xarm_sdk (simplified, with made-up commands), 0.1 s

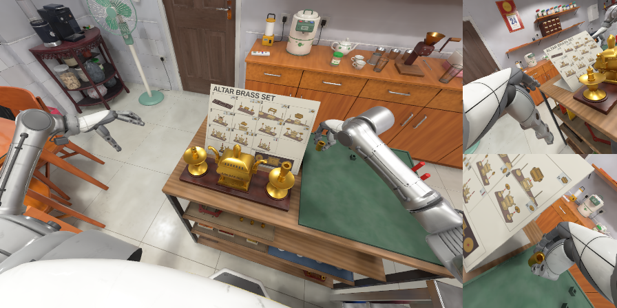R 719 -175 98, 0 0 -100, 87 50 0, 21, tips 15 30 134, 26 67 135, 7 67 135, -11 47 60. L 467 524 177, 25 -38 -89, -88 30 -38, 104, tips 9 10 133, 25 -112 135, 6 -113 135, -11 -113 131. Base. Camera 128 25 652, 60 19 -78, 30 -95 0
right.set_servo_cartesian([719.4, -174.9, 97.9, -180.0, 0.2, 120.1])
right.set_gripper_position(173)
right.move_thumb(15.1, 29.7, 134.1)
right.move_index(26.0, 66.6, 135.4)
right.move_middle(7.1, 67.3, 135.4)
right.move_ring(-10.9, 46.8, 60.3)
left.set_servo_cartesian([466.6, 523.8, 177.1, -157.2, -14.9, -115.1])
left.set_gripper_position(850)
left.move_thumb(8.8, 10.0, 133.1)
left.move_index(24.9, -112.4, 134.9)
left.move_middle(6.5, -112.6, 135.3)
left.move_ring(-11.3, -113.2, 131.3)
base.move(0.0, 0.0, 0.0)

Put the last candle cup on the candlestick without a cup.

right.set_servo_cartesian([719.4, -175.9, 148.8, -180.0, 0.2, 120.1])
right.set_gripper_position(48)
right.move_thumb(15.2, 47.0, 129.1)
right.move_index(24.1, 57.5, 132.4)
right.move_middle(6.9, 59.2, 132.2)
right.move_ring(-10.9, 46.9, 60.3)
left.set_servo_cartesian([466.4, 523.9, 177.1, -157.2, -14.9, -115.1])
